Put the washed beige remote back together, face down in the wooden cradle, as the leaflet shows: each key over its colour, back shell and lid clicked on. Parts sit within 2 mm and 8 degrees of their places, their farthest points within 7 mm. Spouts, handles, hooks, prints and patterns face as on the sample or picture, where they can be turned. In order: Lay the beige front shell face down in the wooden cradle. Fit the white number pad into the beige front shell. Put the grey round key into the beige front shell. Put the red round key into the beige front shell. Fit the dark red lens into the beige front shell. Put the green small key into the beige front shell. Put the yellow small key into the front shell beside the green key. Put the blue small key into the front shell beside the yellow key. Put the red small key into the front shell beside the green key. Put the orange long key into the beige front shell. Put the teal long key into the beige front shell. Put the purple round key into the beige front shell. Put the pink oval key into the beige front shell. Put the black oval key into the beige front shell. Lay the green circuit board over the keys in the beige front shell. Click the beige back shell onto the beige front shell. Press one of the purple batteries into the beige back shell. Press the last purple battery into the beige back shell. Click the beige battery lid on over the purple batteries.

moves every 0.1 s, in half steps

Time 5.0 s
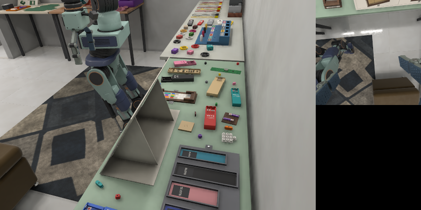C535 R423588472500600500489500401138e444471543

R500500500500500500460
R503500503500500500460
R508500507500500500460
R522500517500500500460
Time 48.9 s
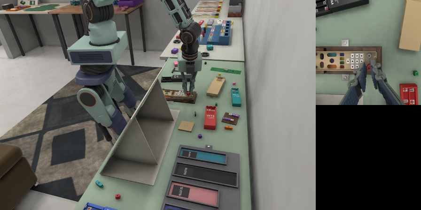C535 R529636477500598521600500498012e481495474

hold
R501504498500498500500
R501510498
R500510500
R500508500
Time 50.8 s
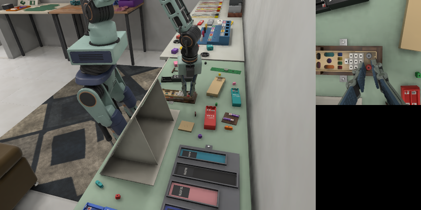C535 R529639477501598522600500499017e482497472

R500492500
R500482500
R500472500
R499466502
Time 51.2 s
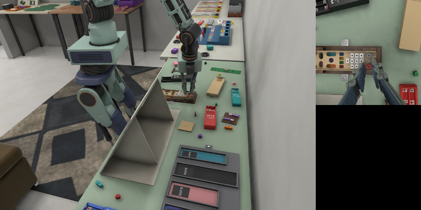C535 R529636477501598522600500499017e480495473

R500468500
R500478500
R500490500
hold
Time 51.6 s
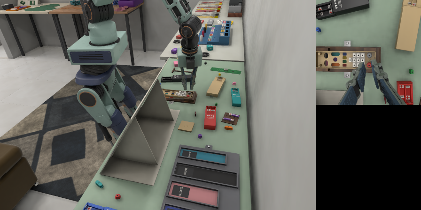C535 R529631477501598522600500499017e478491475

hold
hold
R503500497499502502516
R504500493497510503500
R509500481498526506500
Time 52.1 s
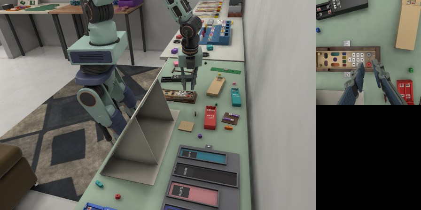C535 R529631476500598521600501495028e479491475

R514500469495544509500
R519500460492560512500
R522500453491572513500
R524500449489578512500
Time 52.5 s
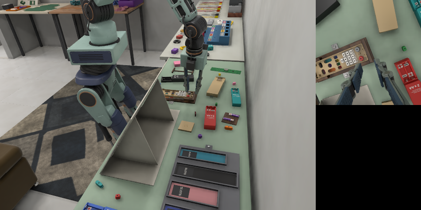C535 R533631468500599516589508454033e483493479

R523500446488580511500
R518500444489580509500
R510500443489580506500
R503502442489578506500
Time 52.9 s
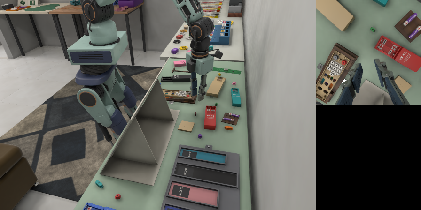C535 R537631455500600508546507411033e489495483

R499504446489576504500
R490510457490568502500
R483516474493552502500e517508517
R484520488494532500500
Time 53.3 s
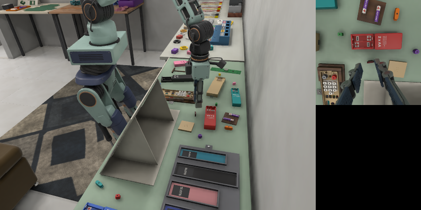C535 R535632447500600502501502400033e493497486

R491520498497516500500
R494516500
R497512500
hold
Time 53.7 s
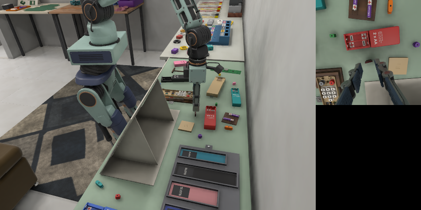C535 R533636446500600501490501401033e495499487

hold
hold
R501510498
R501522498
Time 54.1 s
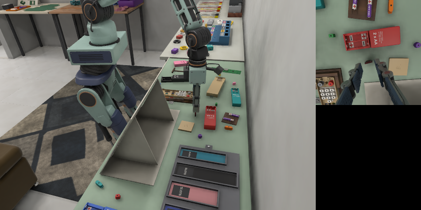C535 R533638446500600500490500400033e495499486

R500528500
R500524500
R500520500
R503514500
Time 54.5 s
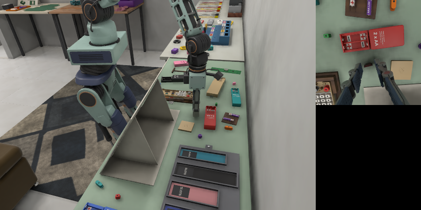C535 R533643446500600500490500400033e497503485

hold
hold
hold
hold
R500500500499500502486
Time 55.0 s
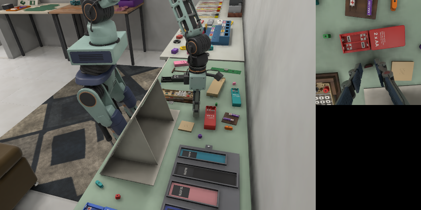C535 R534643446500600500490500400033e497503484

hold
hold
hold
R498500499500500500495
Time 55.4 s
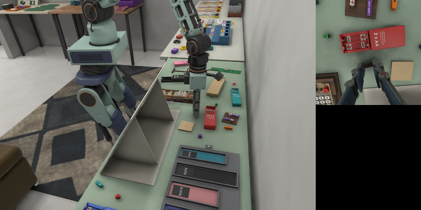C535 R534643446499600500490500400021e498503485

hold
hold
hold
R502494501
R504488501
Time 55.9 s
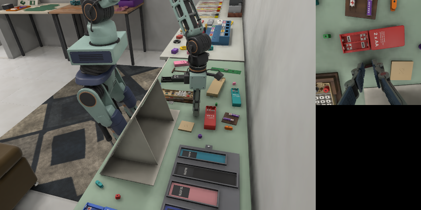C535 R534642446499600500490500400021e497503485

R510480506500502500500
R519474514500504500500
R524468534500506500500
R521468555500508500500
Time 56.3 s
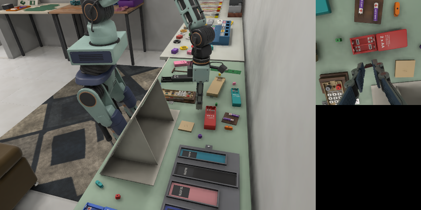C535 R538637451500600500486500401021e497500489

R511474579500512500500
R502480592500514500500
R490488590500514500500
R483496583502512501500
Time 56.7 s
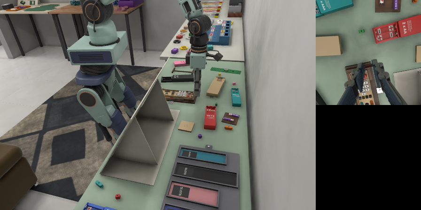C535 R537633470500600499476499403021e496493502

R480506562502510501500
R484512542502506501500
R490512523
R496508510
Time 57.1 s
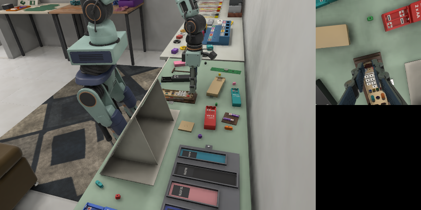C535 R534635478499600500473500404021e496491507

R497506503
hold
hold
hold
R501502498
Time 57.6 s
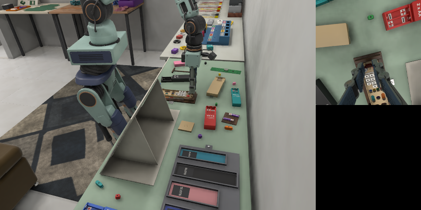C535 R534635478499600500473500404021e496491507

R501506498
R503510500
R500510500
R500508500
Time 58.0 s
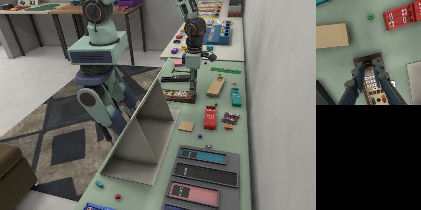C535 R534637478499600500473500404021e497493506

R500506500
hold
hold
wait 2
R497500500501498498500
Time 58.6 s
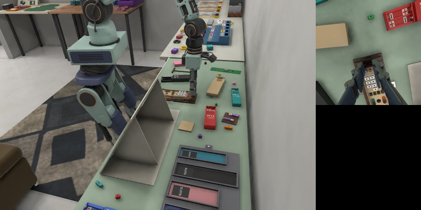C535 R534638478499600500473500404021e498493506

R497502500
R497504500
R500504500
R502504501
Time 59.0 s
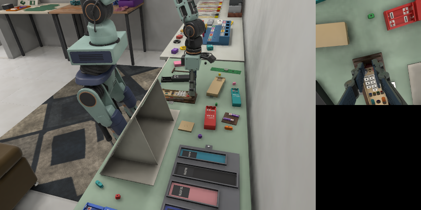C535 R534639478500600501474500403021e497493505

R502504501
hold
hold
hold
R498500499500500500510
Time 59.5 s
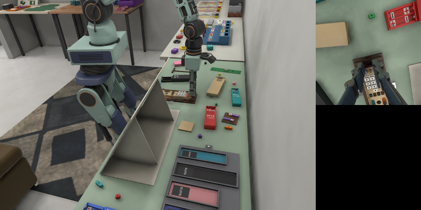C535 R534639478500600501474500403021e498493505

R498500499500500500504
R500500500
hold
hold
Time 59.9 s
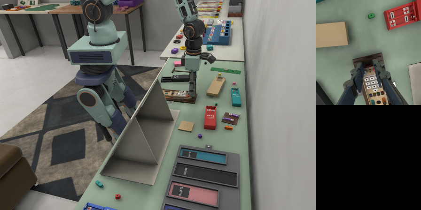C535 R534639478500600501474500403025e498493505

hold
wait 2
R500492500
R500484500
R500476500
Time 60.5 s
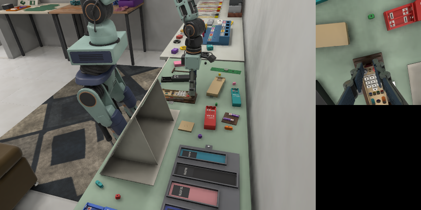C535 R534637478500600500474500403025e497492505

R501472498500498500500
R507476495499488502500
R515482489499474502500
R527490484500454500500
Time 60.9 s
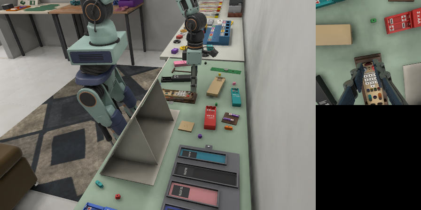C535 R536632477499600500483500401025e495490506

R535496478500438500500
R542500473500426500500e509520468
R546500471500420500500e510522464
R543502472500422500500e507524461
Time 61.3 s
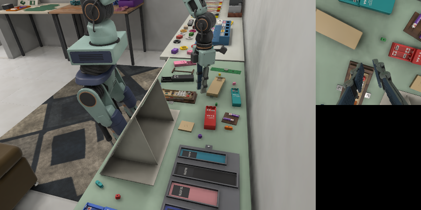C535 R544632472499600500536500407025e496494499

R545500470501422498500e506526460
R546500471501422498500
R545502473498422499500
R538508475498430499500
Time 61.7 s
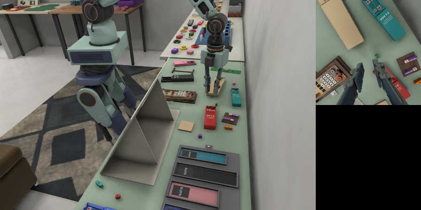C535 R554632465499600500582501443025e498500491

R530514481498446499500
R519518487501468498500
R510518495501484498500
R503514497
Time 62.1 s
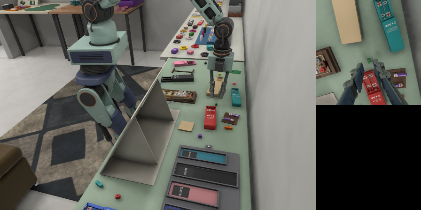C535 R559635462499600501595501468025e499505486

R502510501
hold
R500502500
hold
hold
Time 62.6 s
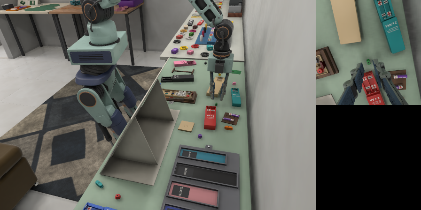C535 R559637462500600500595500468025e500506486

R500510500500496500494
R500522500500494500500
R500528500500496500500
R500526500
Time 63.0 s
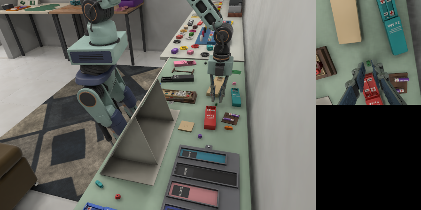C535 R559641462500600500596500471019e501509485

R500520500500498500500
R500512500
R500508500
hold
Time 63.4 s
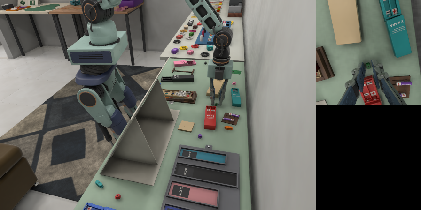C535 R559644462500600500596500472019e502511484

R500500500
hold
R500500500498500499488
R500500500
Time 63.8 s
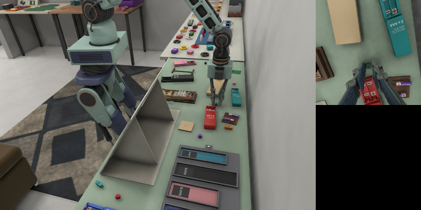C535 R559644462500600500596500472013e502511484

hold
hold
R500500500502500501497
hold
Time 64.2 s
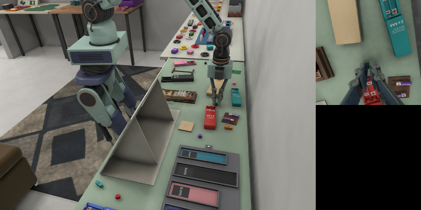C535 R559644462500600500596500472008e502511484

hold
hold
R500488500
R500474500
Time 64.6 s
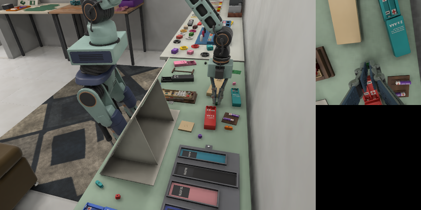C535 R559643462500600500596500472008e502510484

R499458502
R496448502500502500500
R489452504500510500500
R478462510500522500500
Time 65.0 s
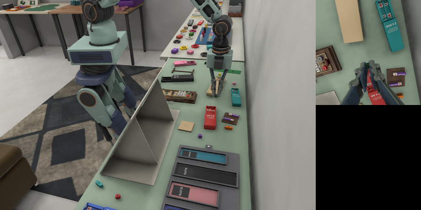C535 R557632463500600500594500467008e498503486

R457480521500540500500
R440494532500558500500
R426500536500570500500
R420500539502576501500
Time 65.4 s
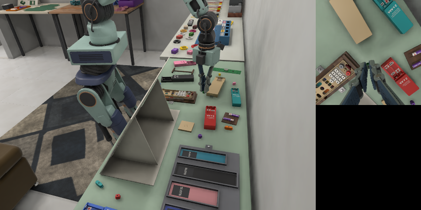C535 R544631470501600500570499429002e493494493

R419500538502578501500
R417500537502578501507
R437500527502558501500
R470500511500528503500
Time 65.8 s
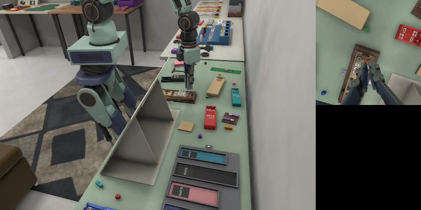C535 R528630477501600500529500404005e488486500

hold
R503502500
hold
R500500500500500500516
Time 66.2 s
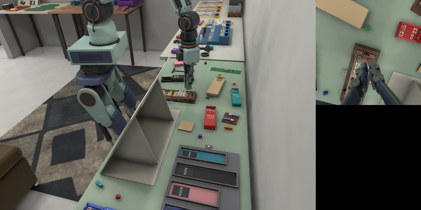C535 R529631477500600500528500404005e489486501

R501500498500498500500
R504500498500494500500
R513500501500480500500
R524500500500464500500
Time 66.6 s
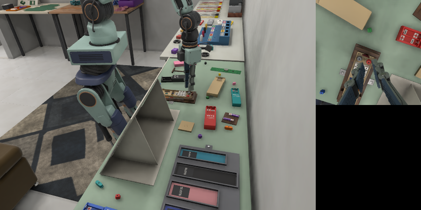C535 R531630477500600500538500407021e489486500

R535500499500448500500
R544500499500436500500
R548500500500428500500
R551500499500424500500
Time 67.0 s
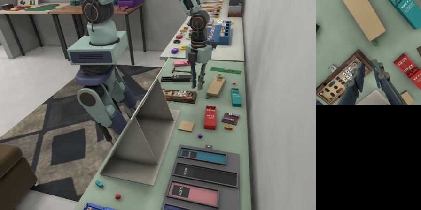C535 R540631476499600500577500437021e491490496

R551502499500426500500
R548506497500430500500
R540512497500440500500
R533520499501454498500
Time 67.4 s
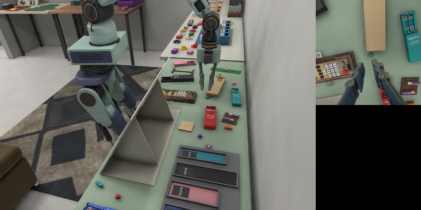C535 R550632476499600500598501481021e494495491

R520524502500470497500
R510526501500486497500
R503522500500496500500
R501516498
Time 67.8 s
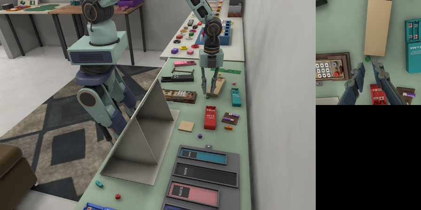C535 R552638476499600500600501491021e497500489

R500508500
hold
hold
hold
